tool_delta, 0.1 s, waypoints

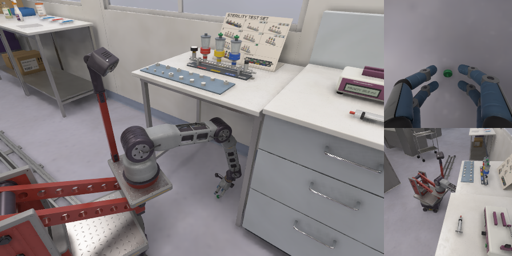R 194 1249 1091, -32 94 15, 43 0 90, 40, tips 19 -28 146, 18 27 147, -18 28 147, -18 -28 147. Base. Camera 1316, 0 55 83, 100 0 0

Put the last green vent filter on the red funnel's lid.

R501500509500500501501t500499500i500499499m500499499r500500500 B500500500
